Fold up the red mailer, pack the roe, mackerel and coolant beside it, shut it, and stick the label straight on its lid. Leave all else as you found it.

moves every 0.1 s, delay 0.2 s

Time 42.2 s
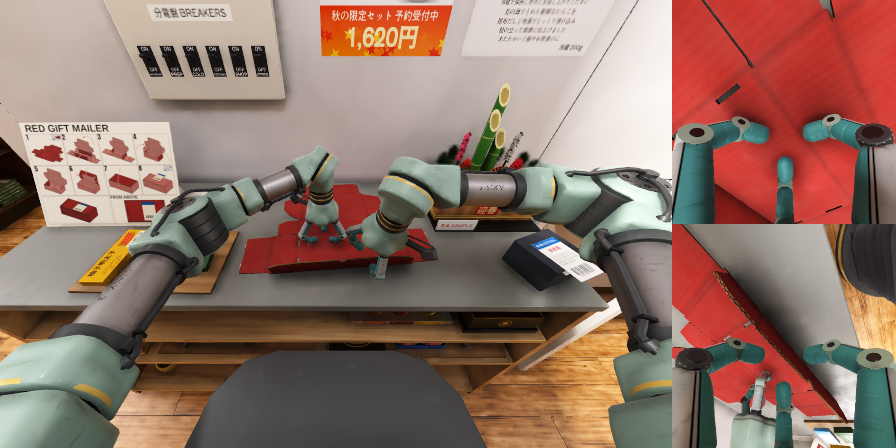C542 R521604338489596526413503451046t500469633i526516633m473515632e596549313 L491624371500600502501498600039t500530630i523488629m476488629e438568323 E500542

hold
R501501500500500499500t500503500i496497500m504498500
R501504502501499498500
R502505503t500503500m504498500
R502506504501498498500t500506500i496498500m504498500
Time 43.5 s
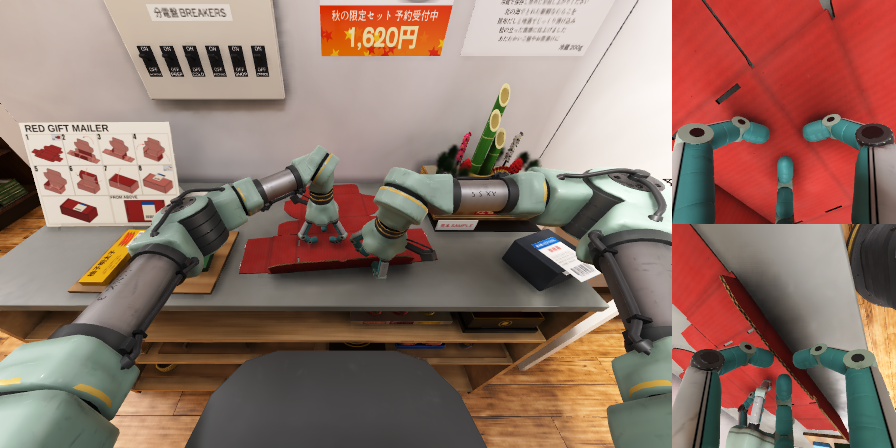C542 R523609340494596528415510448023t500479633i516509633m483510632e595550313 L491624371500600502501498600039t500530630i523488629m476488629e438568323 E500542

R503506503502498498500t500504500i496498500m504497500 L499503495
R503506503502498497500t500504500i496498500m504498500 L499495495
R503506503t500505500i496498500m504498500 L499488495
R502506503501499497500t500505500i499500500m504498500 L499483496
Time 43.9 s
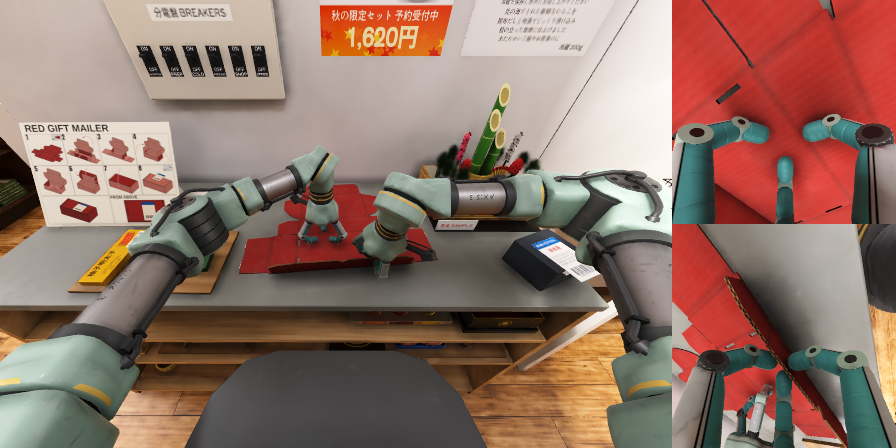C542 R524611341496595530417513446011t500485633i511506633m488506633e595550313 L491623370500600501501499600041t500531631i524487630m476487630e438567323 E500542

Rt500505500i501500500m504498500 L499483498
Rt500505500m500501500 L499488498m499499500
R500500500t500505500m499501500
Rt500501499i499499499m501500499
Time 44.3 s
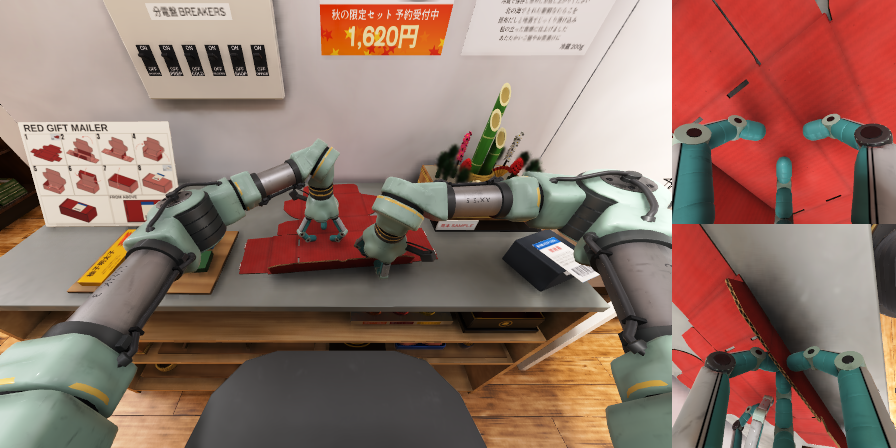C542 R525613342498595530417515446005t500490633i511506633m492505633e595551313 L491619369500600500501500600045t500531632i526485632m474485632e438565323 E500542

Rt500502497i494497496m506496496
Rt500505495i490494493m510494493
Rt500504497i493496495m507496496 L500498499
R501499495500502500500t500504497i493496495m506497496 L507498496500504500500
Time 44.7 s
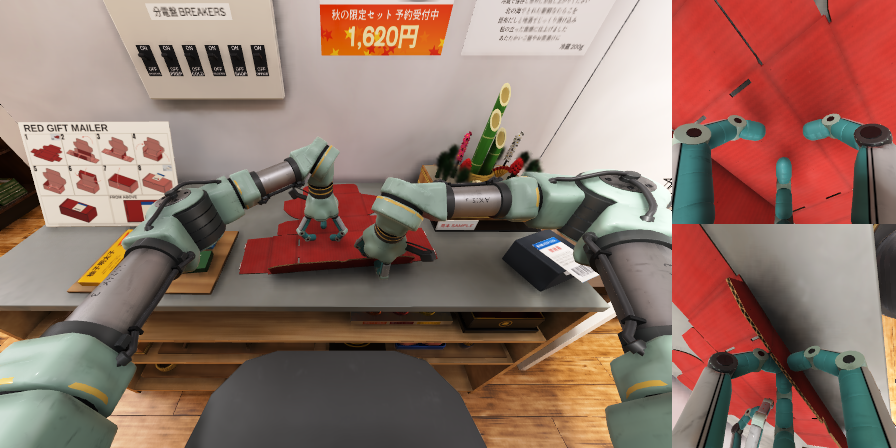C542 R525613342498595530417516446003t500492632i511506632m493504632e595551313 L491619369500600500501500600045t500531632i526485632m473484632e438564323 E500542

R503499490500504500500t500505497i492496495m506497496 L515498493500509500500
R505499486500507500500 L516499492500510500500
R505499485500508500500
R504499488 L504499497
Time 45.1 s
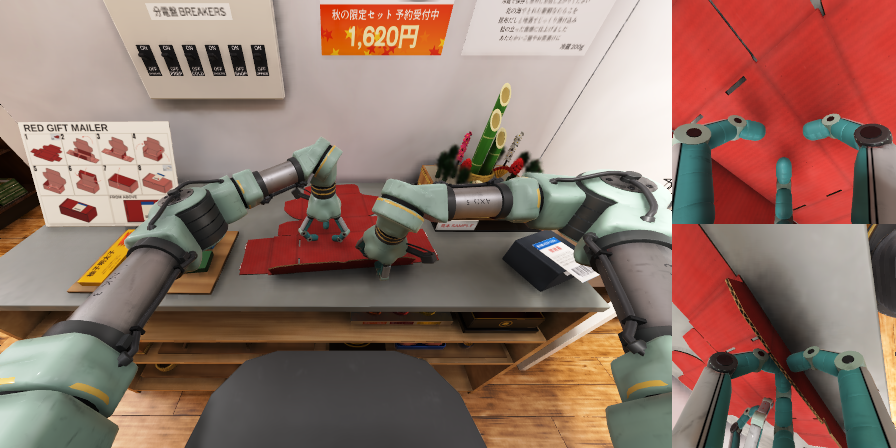C542 R525613341498595531416516448002t500492632i510506632m494503631e595551313 L494619368500600500506500600045t500531632i526485632m473484632e439564323 E500542

R502499492500504500500i492495495
L500499499
hold
hold
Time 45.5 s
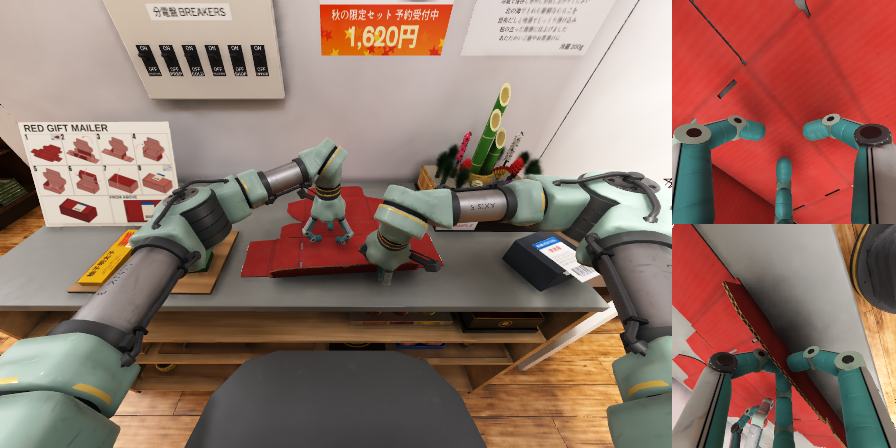C542 R527613338500595531413516453001t500493632i510506632m494503631e596551312 L495619367500600500510500599045t500531632i526485632m473484632e441564323 E500542

Rt500505496i491495494m507496495
hold
R499499499
R499499498
Rm507496494
Rt500506495i490495493m508496494
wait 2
Rt500505496i491495494m507497495
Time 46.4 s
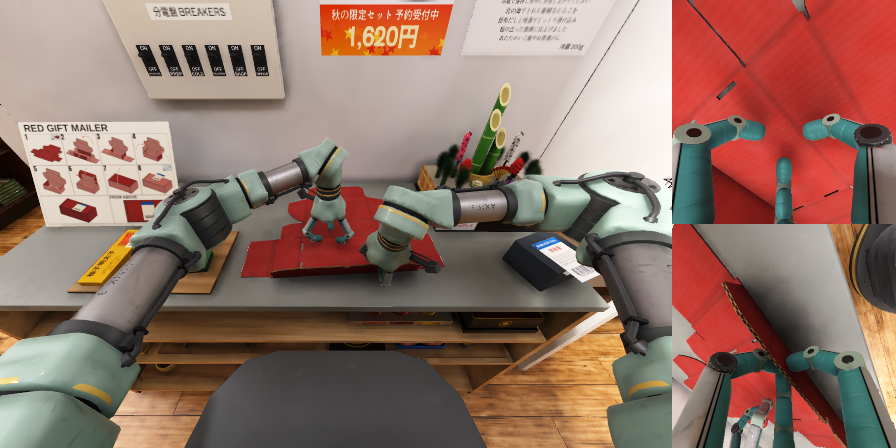C542 R527613337500595531413515453001t500492632i510506632m494503631e596551312 L496619367500600500510500599045t500531632i526485632m473484632e441564323 E500542

Rt500496499i500500497m498502498
Rt500483502i511506500m485509501
Rt500479502i516510501m481512502
Rt500480503i516510502m482511503
Rt500490501i509506501m489506501
hold
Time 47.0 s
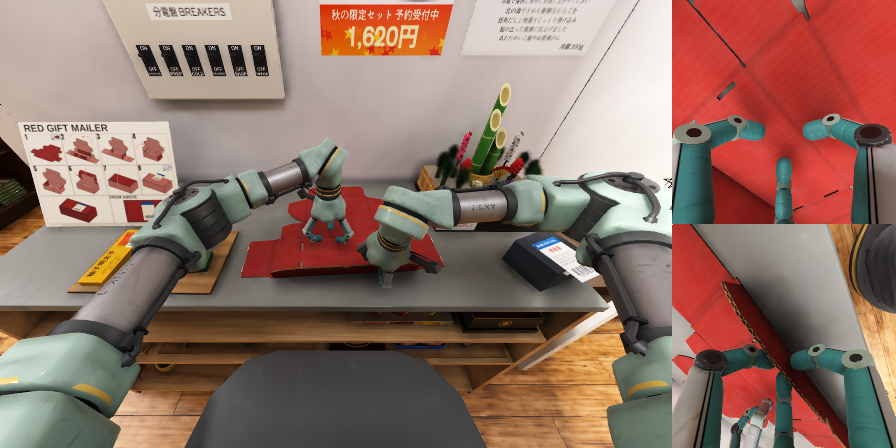C542 R527613337500595531413515453024t500479633i518510632m484509632e596551312 L496619367500600500510500599045t500531632i526485632m473484632e441564323 E500542

Ri501500500
Rt500500499
Rt500500498
hold
R499498499t500500499
R499497498
R499495498
R499493497 L499501499
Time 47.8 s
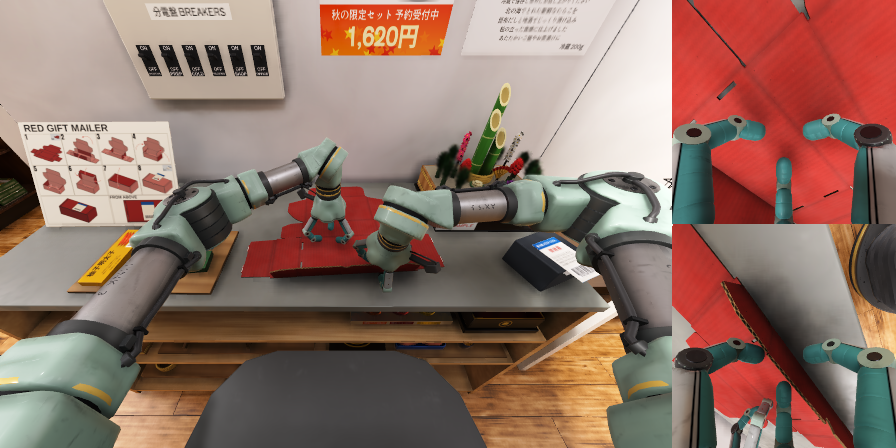C542 R527613337500595531413515454046t500469632i527515633m473515633e596551312 L496619367500600500510500599045t500531632i526485632m473484632e441564323 E500542

R500489496 L499508499
R500486495 L499515499
R500481494 L499517499
R499480493 L500515499
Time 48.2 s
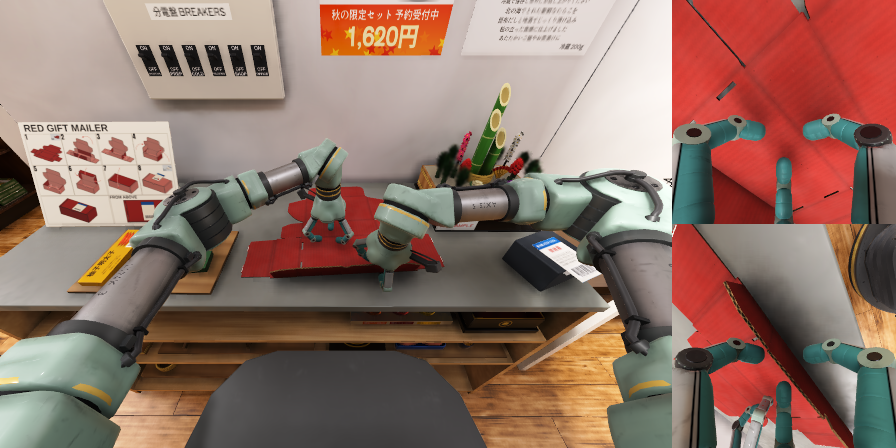C542 R526611337500595531413515453046t500469632i527515633m473515633e596549312 L495620367500600500510500599045t500531632i526485632m473484632e441565323 E500542

R499482493 L500512498
R499487495 L500512498i501500501
Lm499500502
Lt500500502
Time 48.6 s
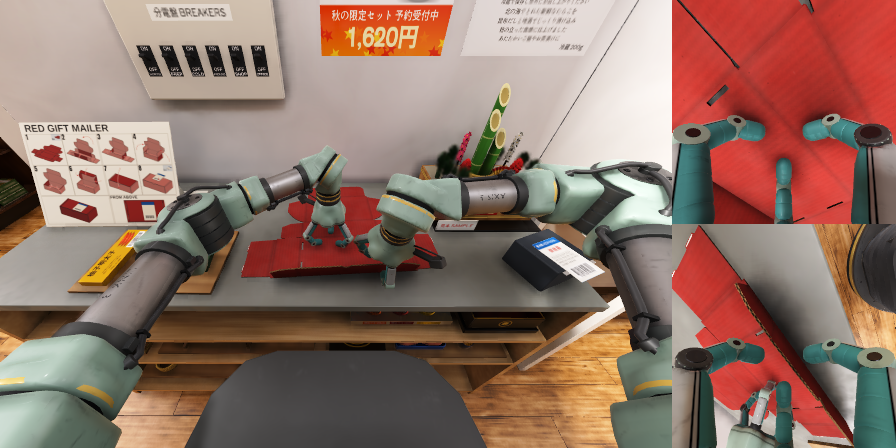C542 R527606335500595531413515454046t500469632i527515633m473515633e596546313 L496623368500600501510499599045t500531631i526485631m473484631e441567323 E500542

Li501499503m499500503
R500499500
Lt500501503i501499504m499500504
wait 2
R500499501 L499512498i501499504
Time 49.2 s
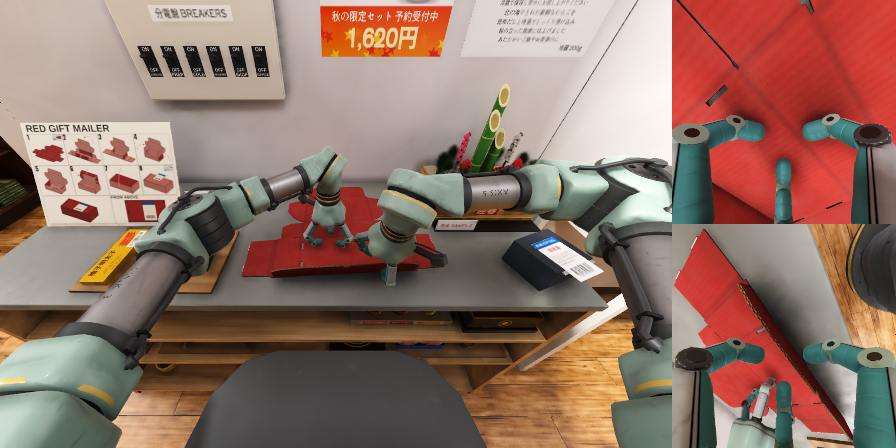C542 R527605335500595531413515454046t500469632i527515633m473515633e596546313 L496623369500600501510499600045t500530632i527485631m474484631e441567324 E500542

Lm498501504
Lt500502502i502499504
R500499501
Lt500502502i502499504
Lm497500504
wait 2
Li503498504
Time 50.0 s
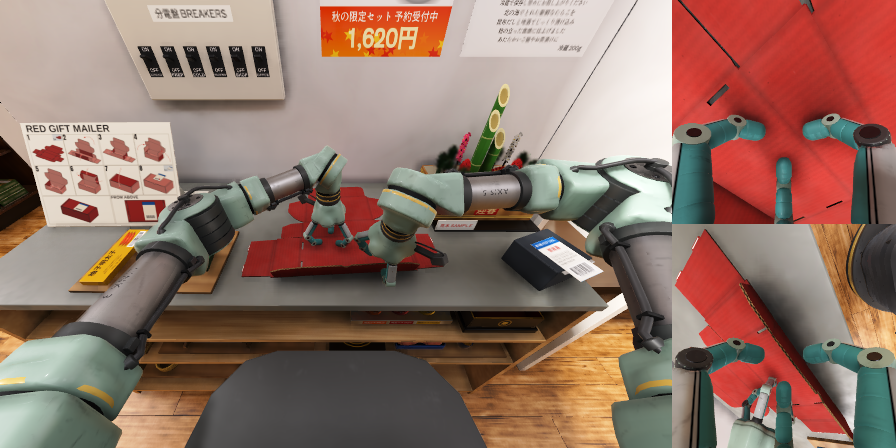C542 R527604336500595531413515454046t500469632i527515633m473515633e596545313 L496623369500600500510500600045t500531632i526485632m474485632e441567324 E500542

L500500500500500500500
Lt500502503i503498505
Lm496500504
L499501499t500502501m496500503
Li503499502m496500502
R499500499 L499504498
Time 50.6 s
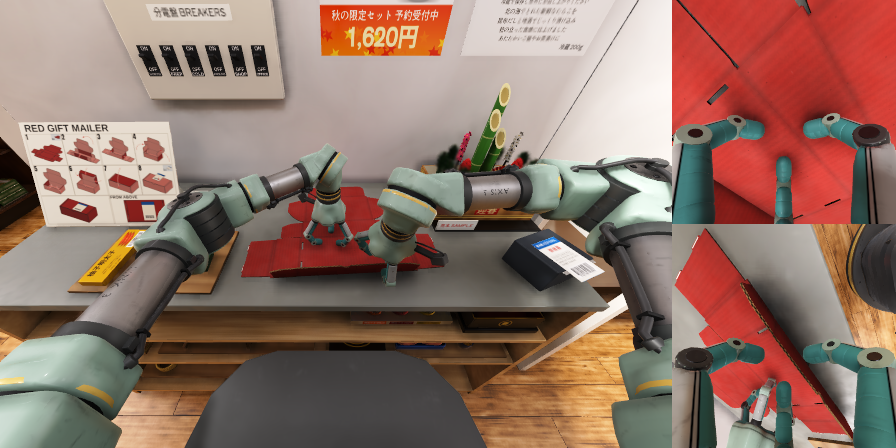C542 R527605335500595531413515454046t500469632i527515633m473515633e596545312 L496622368500600500510500600047t500532635i527484634m473485635e441566323 E500542

R500502500 L499507498t500499498m497499500
R500503500 L499510497t500498498i503499501
R500500500 L499513497i503499501
R499497499 L499514497
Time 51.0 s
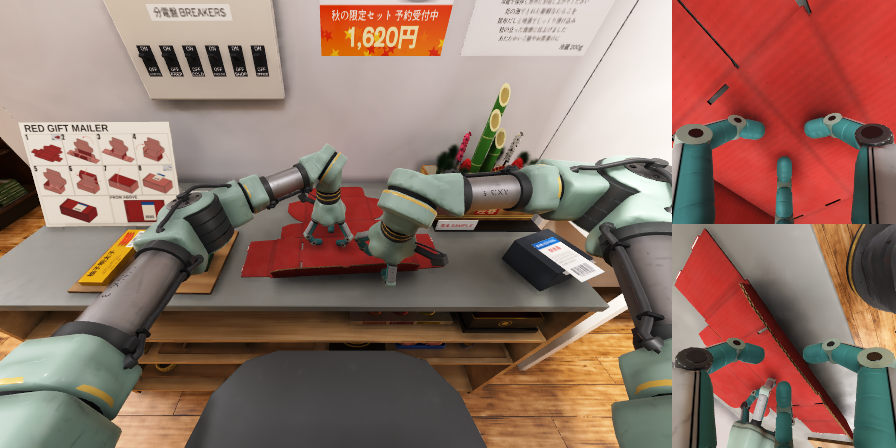C542 R527605335500595531413515454046t500469632i527515633m473515633e596545312 L496622368500600500510500600047t500532634i527484634m473485634e441566323 E500542

R499496499 L499513498i503499502
R499497499 Lt500500501
Lm497498503
hold
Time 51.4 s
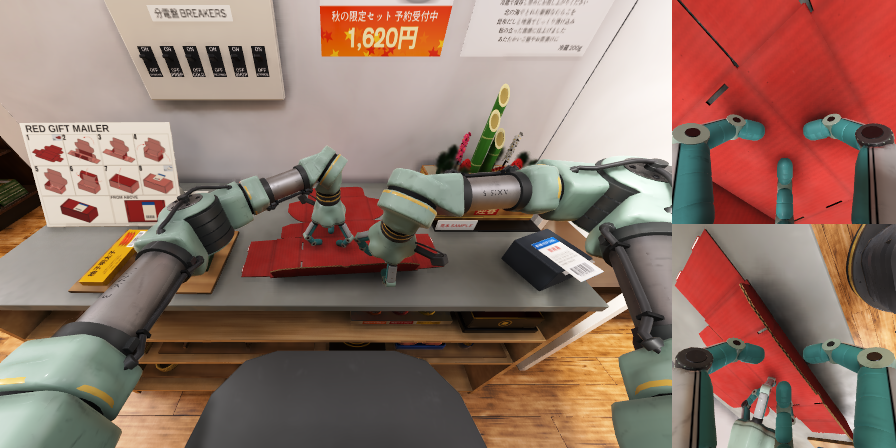C542 R527605335500595531413515454046t500469632i527515633m473515633e596545313 L496623369501600501510499600046t500531632i527484631m473485632e441566324 E500542

Li503499504m497498503
R501499499500499500500
R515499486497486498500
R533500469492470495500 Lm498497504
R546501457488455493500 Li503499505
R550502454486448492500
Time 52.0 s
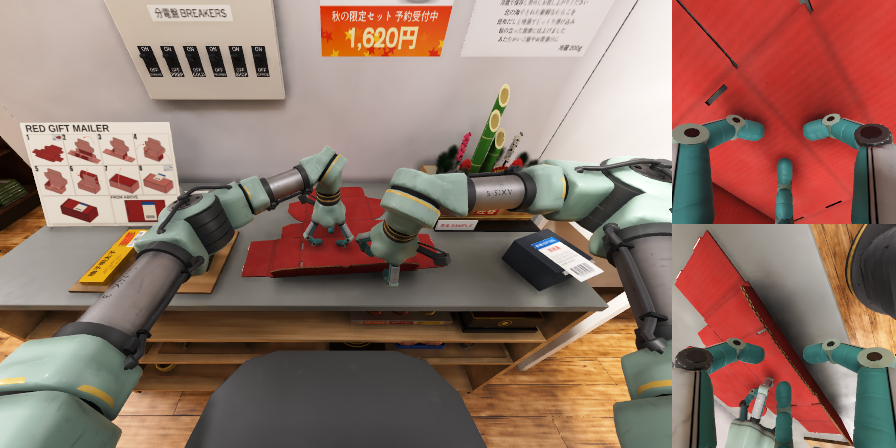C542 R529604334499596530416516448046t500469632i527515633m473515633e597545312 L496623369501600501510499600046t500531632i527484631m473485632e441566323 E500542

R543503460486445492500
R534505468486445492500
R522508478487449492500
R513514487488455493500 Lm497496504
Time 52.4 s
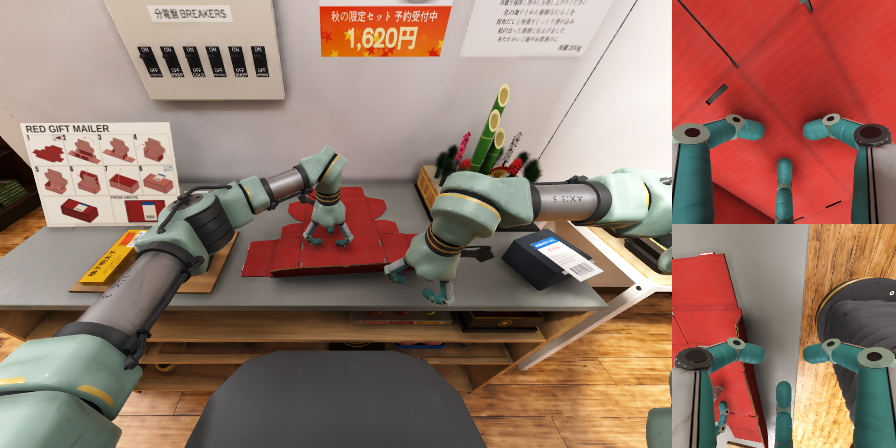C542 R543606320496599515457511411046t500469632i527515633m473515633e613544301 L496623369500600501510499600046t500531632i527484632m473485632e441566324 E500542

R505531496491468495500 Li503499505
R499551502
R497550504498492498500e492525511
R497534502 Lm497496504
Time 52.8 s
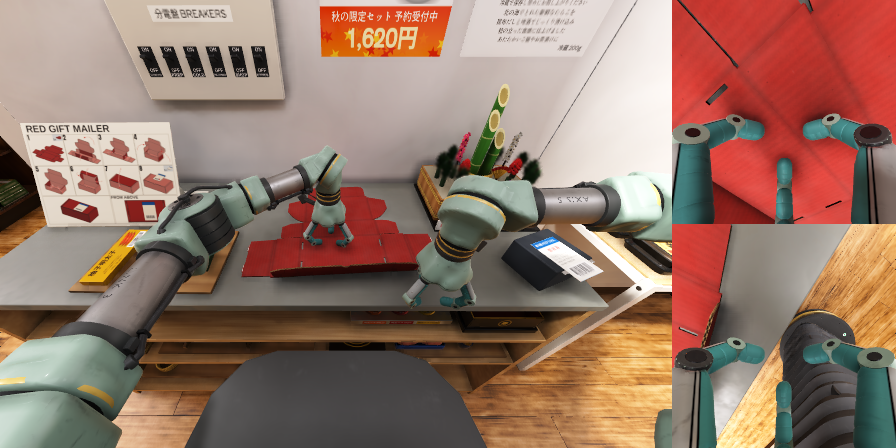C542 R548611315499600501502501400046t500469632i527515633m473515633e616543298 L496623369500600501510499600046t500531632i527484632m473485632e441566324 E500542

R498514501 Lm497496505
hold
hold
Lt500501501i503499505
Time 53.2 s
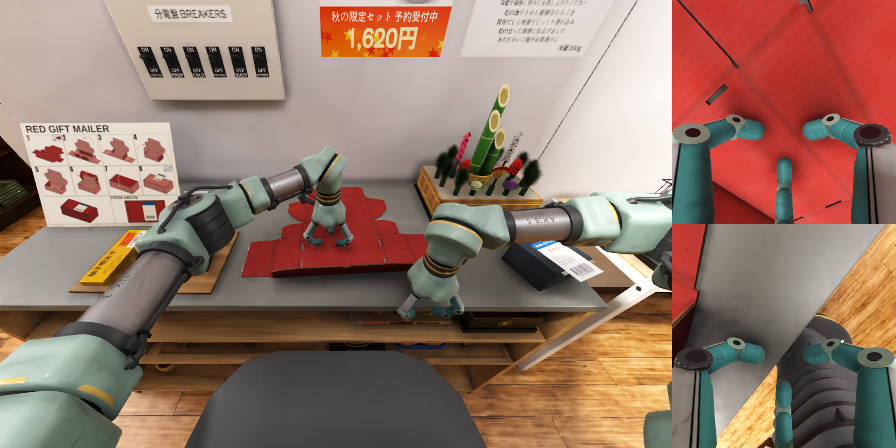C542 R547623316500600500506500400046t500469632i527515633m473515633e614549301 L496623369500600500510500600046t500531633i527484632m473485632e441566324 E500542

Lm497495504
hold
R498499500
hold
Lm497494504
Li502498505
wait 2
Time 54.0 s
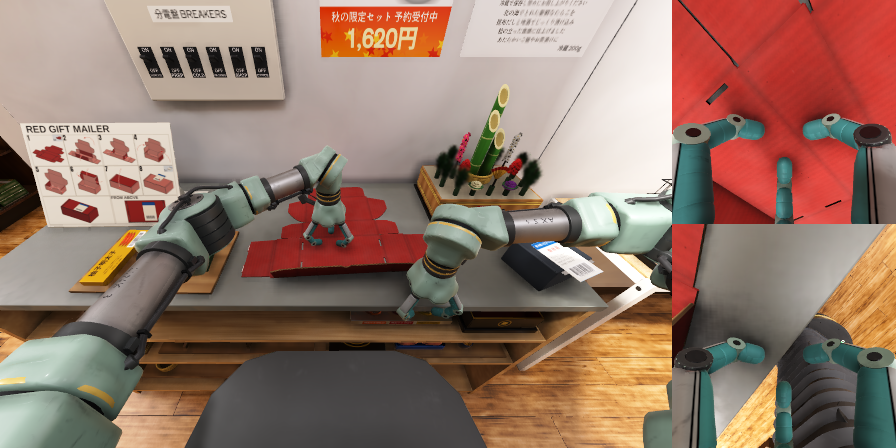C542 R547623316500600500506500400046t500469632i527515633m473515633e613549301 L496623369500600500510500600046t500531633i527484632m473485632e441566324 E500542

R501499514 Lm496494504
R501498526
R498497535
R491496534 Lt500502501m496493504
R484496529
R479497524 Lt500502502
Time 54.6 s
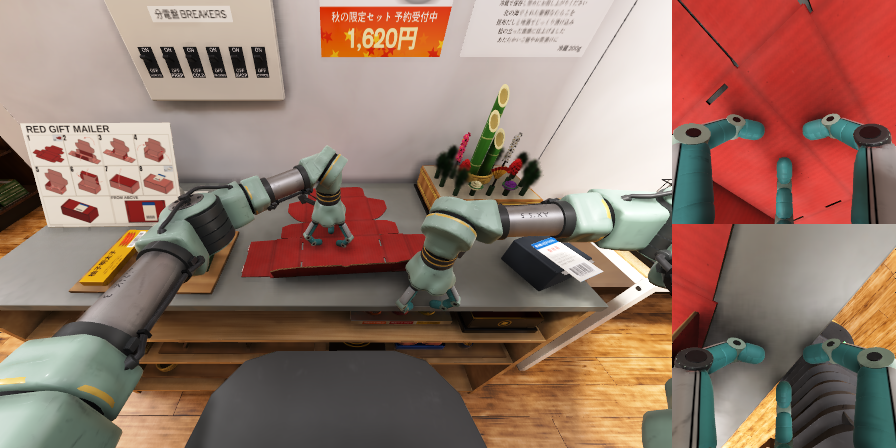C542 R547623323500600500506500400046t500469632i527515633m473515633e611549303 L496623369500600500510500600046t500531633i527484632m473485632e441566324 E500542

R475498523500500500500 Li502499505
R473499524
R474499527
R477500526
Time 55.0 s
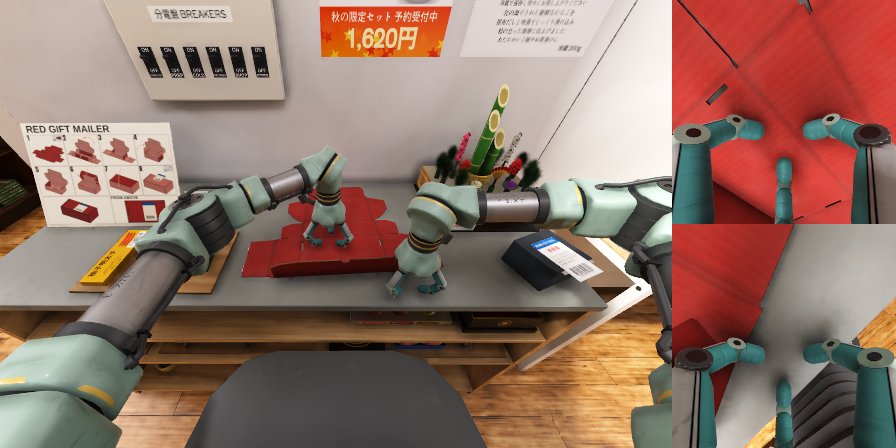C542 R541622331500600500505500400046t500469632i527515633m473515633e604549308 L496623369500600500510499600046t500531633i527484633m473485633e441566324 E500542

R479500520
R479500513
R476500506t500500501
R474500501 L498513497499501500500t500501501
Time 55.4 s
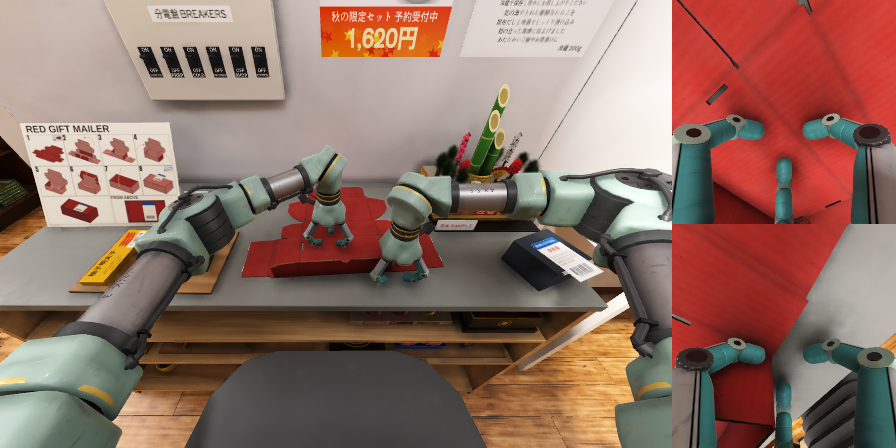C542 R534622339500600500505500400046t500469632i527515633m473515633e596549313 L496623369500600501510499600046t500531633i527484633m473485633e441566324 E500542

R477500496
R481499492
R485499489
R489498488 L499513497500500500500
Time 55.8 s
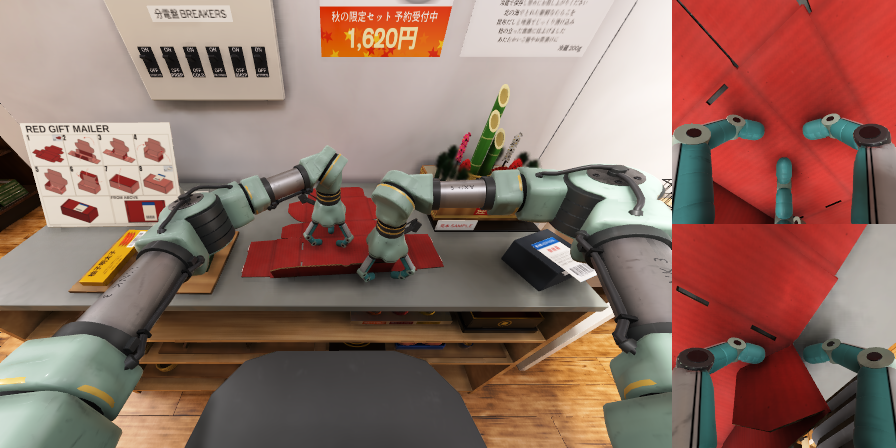C542 R527622339500600500506500400046t500469633i527515633m473515633e591549315 L496623369500600500510500599046t500531633i527484633m473484633e442566324 E500542

R497494496 Li503500504
R507487506t500500499
R519477511
R527469510
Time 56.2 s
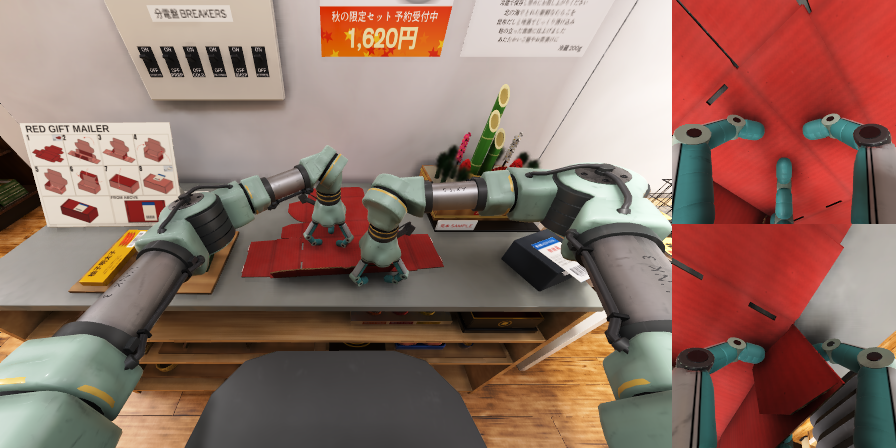C542 R524622337500600500506500400046t500469633i527515633m473515633e589549316 L496623369500600500510500599046t500531633i527484633m473484633e442566324 E500542

R531458503t500503498
R530450496t500507497 Lt500501501
R526451485i497498499m503497499 L498515497t500500499m497493505
R520460479t500506498i494497497m506495497
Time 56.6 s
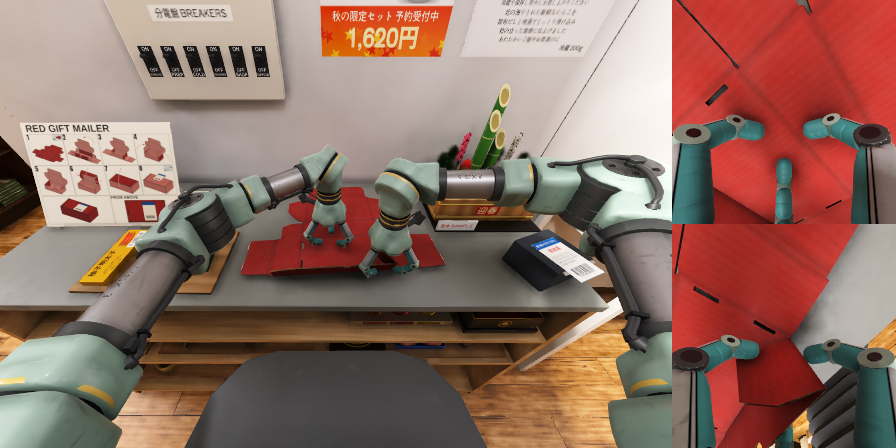C542 R532613339500600500506500400053t500461636i527516633m471518633e597542312 L496622368500600500510500600047t500532634i527484632m473484632e442566323 E500542

R513477480t500504499i493496497m507496497
Rt500499501i502501501m499500501
Rt500497501 Lm497495504
Ri505503502m496502502
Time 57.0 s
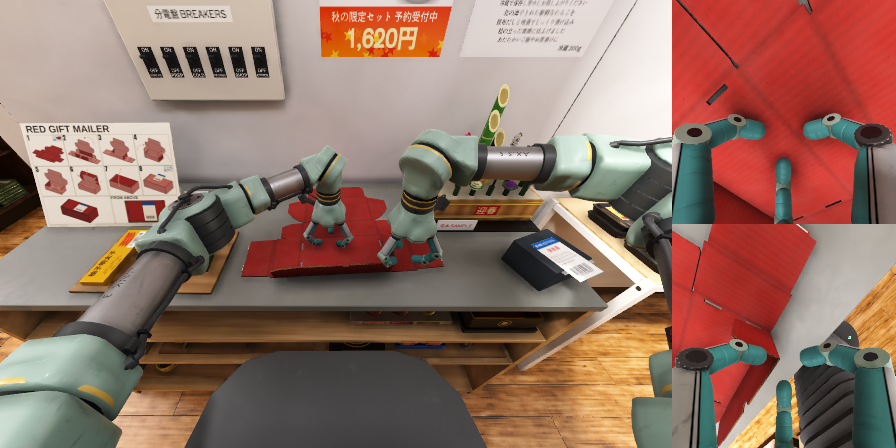C542 R538601334500600501506501400038t500471632i522513631m476514631e602536308 L496623369500600500510500600047t500531633i527485633m473484633e441566324 E500542

Rt500499500 Li503498504
Lt500499500
R501500518499510501500
R504500551498529501500
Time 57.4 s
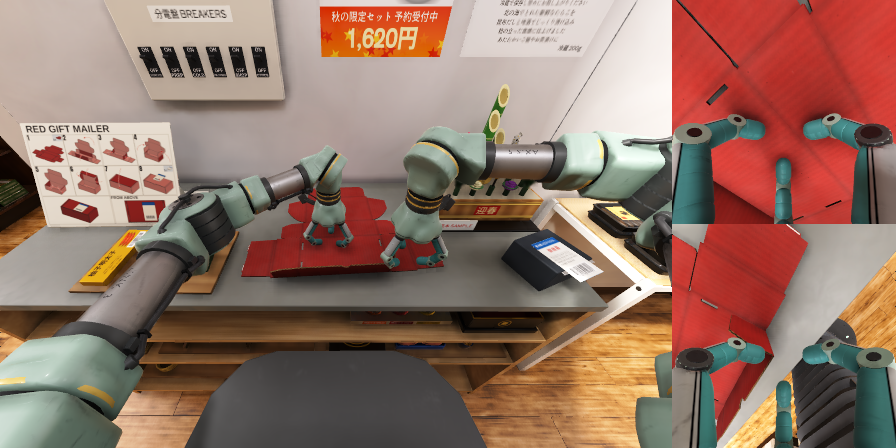C542 R538600333500600500506500400046t500469633i527515633m473515633e603536307 L496623369500600500510500600047t500531633i527485633m473483633e441566324 E500542

R508502580497548502500 Lm497496504
R510505593497561503500
R510508590497566503500 Li503497504
R509511579497568503500 Lt500501500
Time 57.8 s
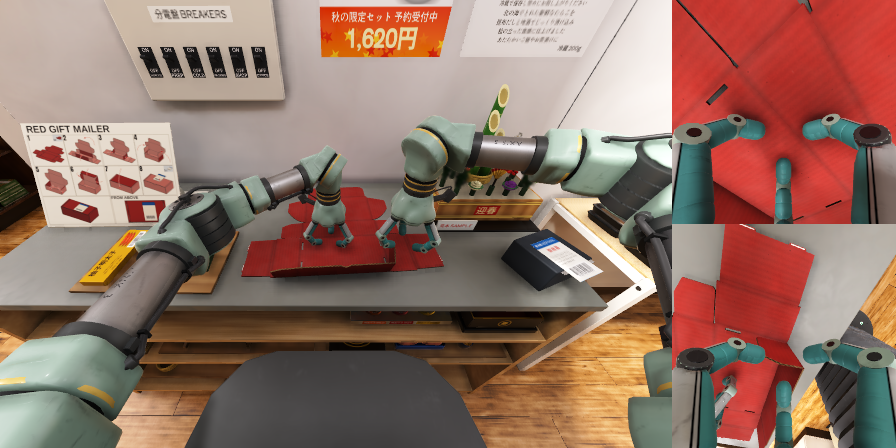C542 R540601352497600497467497406046t500469633i527515633m473515633e597538311 L496623369500600500510500599046t500530633i527485632m473484632e441566324 E500542

R507515565497568503500
R506518549497569502500
R504526534498562502500 Lm496497504
R503540519498548501500
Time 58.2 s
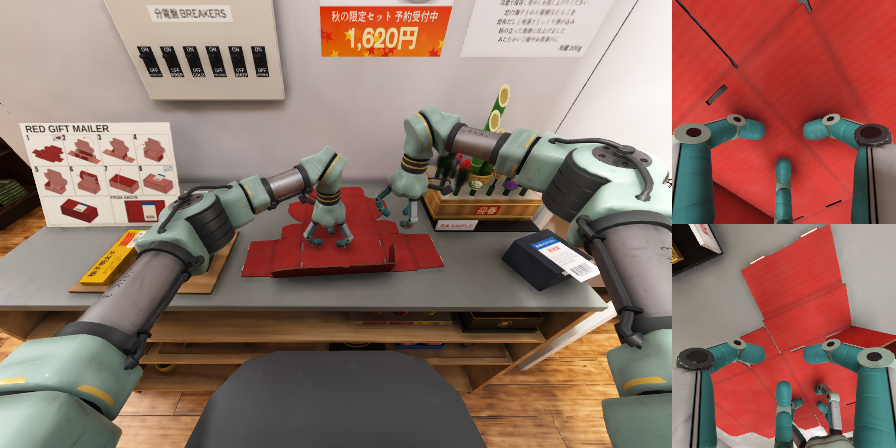C542 R543604372492600497418492444046t500469633i527515633m473515633e588543316 L496623368500600500510500599046t500531632i527485632m473484632e441566323 E500542

R501543508499530501500
R500533503500515501500
Li503496504
R499505500 Li503496505m496497505
